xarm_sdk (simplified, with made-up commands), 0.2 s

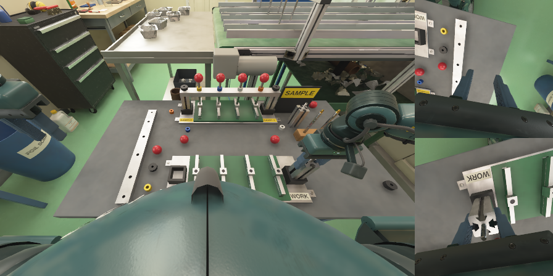R 301 -299 100, 0 0 -100, 1 100 0, 40. L 310 370 231, 0 0 -100, 0 100 0, 41. Base. Head 0 52. Camera 105 0 478, 62 0 -78, 0 -100 0
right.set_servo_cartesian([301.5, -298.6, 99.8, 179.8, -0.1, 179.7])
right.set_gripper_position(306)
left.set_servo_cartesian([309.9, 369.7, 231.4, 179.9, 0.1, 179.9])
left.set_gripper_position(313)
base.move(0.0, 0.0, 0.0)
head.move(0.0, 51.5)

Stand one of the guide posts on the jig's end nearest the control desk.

right.set_servo_cartesian([301.5, -298.6, 95.1, 179.8, -0.1, 179.7])
right.set_gripper_position(2)
left.set_servo_cartesian([309.9, 369.8, 231.4, 179.9, 0.1, 179.9])
base.move(-0.1, -0.1, 0.0)
